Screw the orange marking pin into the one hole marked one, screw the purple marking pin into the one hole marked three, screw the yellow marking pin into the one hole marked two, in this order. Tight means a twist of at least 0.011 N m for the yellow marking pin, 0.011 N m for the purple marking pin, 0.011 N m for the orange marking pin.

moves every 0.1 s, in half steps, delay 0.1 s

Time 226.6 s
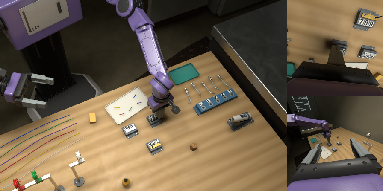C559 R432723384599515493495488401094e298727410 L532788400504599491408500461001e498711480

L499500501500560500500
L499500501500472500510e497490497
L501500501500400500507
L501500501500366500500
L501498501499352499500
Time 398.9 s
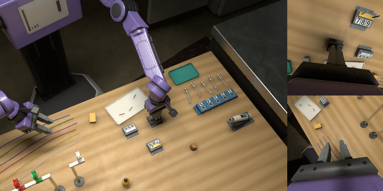C559 R426765372557582503505500400030e321689396 L529788398504600495420500440004e492711475

L500498500500528500495
L500500500500600500500
L501500501500634500500
L501500501500646500500
L501500501500636500500
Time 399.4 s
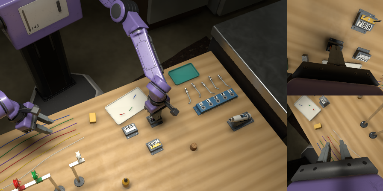C559 R426765372557582503505500400030e321690396 L529788398503600494414500449001e492712475

L501500501500560500500e500498500
Re500500500 L501500501499470499510
L501500501499400499506
L501500501500366500500
L501498501500354500500
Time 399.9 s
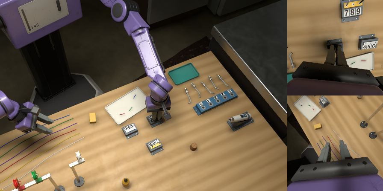C559 R426765372557582503505500400030e321689396 L529788398502600493403500475005e493712475

L500498500500364500500e477498484
L500498500500436500500
L500500500500520500495
L499500501500588500500
L500500503500620500500
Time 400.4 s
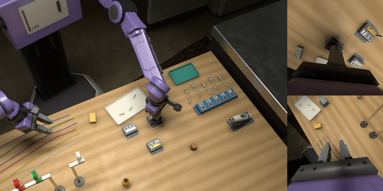C559 R426765372557582503505500400030e321690396 L529788398505600495433500426002e491711474

L500500503501632499500
L500500503501630499500
L501500501500596500500
L501500501500556500500
hold
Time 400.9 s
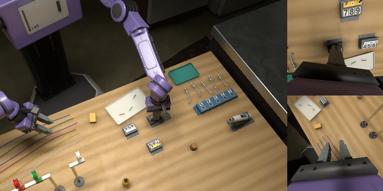C559 R426765372557582503505500400030e321690396 L529788398501600493400500491002e493712475

hold
hold
hold
L501500501500500500510
L501500501500500500506
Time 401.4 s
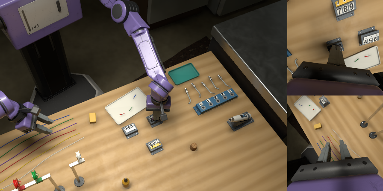C559 R426765372557582503505500400030e321690396 L529788398500600493400500501002e493713475

hold
hold
L500500500500494500500
L500500500500464500500
L501500501500426500500
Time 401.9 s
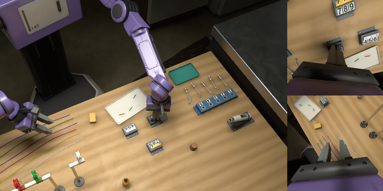C559 R426765372557582503505500400030e321690396 L529788398500600493400500501005e493713475

L501500501500398500500
L500500500500384500500
L500498500500380500500
L500498500501384499500
L500498500500414500500
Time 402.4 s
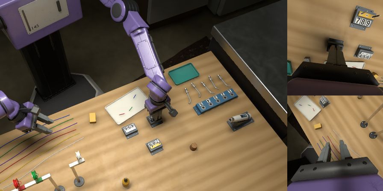C559 R426765372557582503505500400030e321690396 L529788398504600495423500436005e492712475

hold
hold
hold
L499500501501498499500
L499500501501498499495
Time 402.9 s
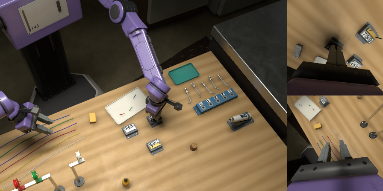C559 R426765372557582503505500400030e321690396 L529788398506600496445500416005e491712474

hold
L500500503500500500500
hold
L500500503500506500500
L500500503500538500500
